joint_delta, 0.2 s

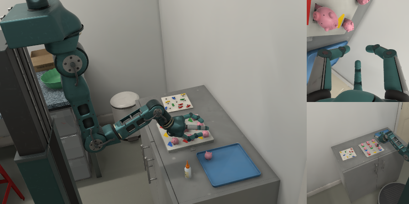R joints -12 -5 113 -5 -79 6, 533 69 102, 94 8 -34, 34 7 94, 47, tips 0 -32 152, 28 16 152, -28 16 153. Torso joints 706. Base. Camera 251 -992 943, 7 84 -53, 98 -15 -11

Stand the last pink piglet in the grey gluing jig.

R554541469472492241501t500500500i500500499m500500499 B500500500
